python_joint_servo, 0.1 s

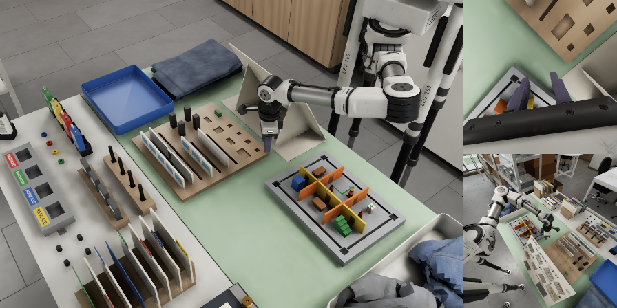R joints -36 103 98 121 -97 -77 -35, 622 -166 133, 0 0 -100, -75 -67 0, 37. Torso joints 678. Base. Camera 1493 402 1138, -54 -45 -71, -64 77 0
arm.servo_j([-0.630, 1.796, 1.706, 2.110, -1.698, -1.341, -0.609])
arm.gripper.move(0.037)
torso.move(0.678)
base.move(0.000, 0.000, 0.000)

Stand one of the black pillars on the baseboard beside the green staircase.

arm.servo_j([-0.465, 1.771, 1.707, 1.993, -1.700, -1.367, -0.503])
